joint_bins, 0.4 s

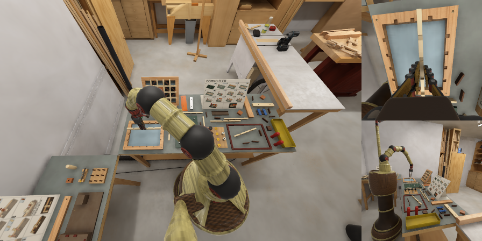R joints -35 46 26 69 4 44 -46, 565 393 954, -11 -1 -99, 97 -21 -10, 11. Torso joints 410. Base. Camera 45 185 1884, 48 -11 -87, -22 -98 1

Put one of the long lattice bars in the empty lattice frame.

123 130 130 128 129 126 132 1 128 128 128 128
